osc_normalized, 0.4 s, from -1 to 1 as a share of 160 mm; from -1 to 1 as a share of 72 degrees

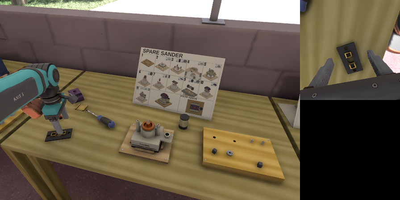R 466 223 916, 0 -2 -100, -86 -51 1, 76. Camera 138 -315 1434, 73 32 -60, 41 -91 1

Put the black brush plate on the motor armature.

[-0.034, 0.103, -0.085, 0.000, -0.002, 0.031, -0.37]
